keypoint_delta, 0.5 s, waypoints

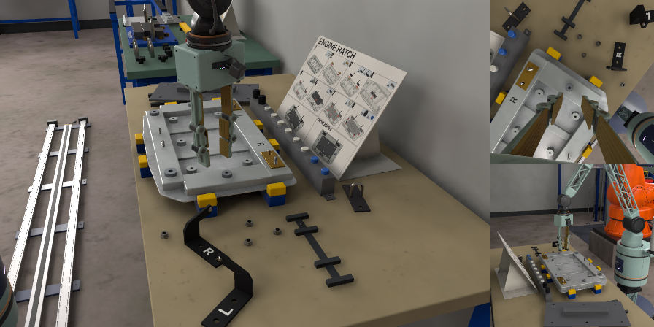R -69 440 860, 1 100 3, -75 2 -67, 50. Camera 558, 0 48 88, 100 0 0

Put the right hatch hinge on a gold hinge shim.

R488516305497501496500499493
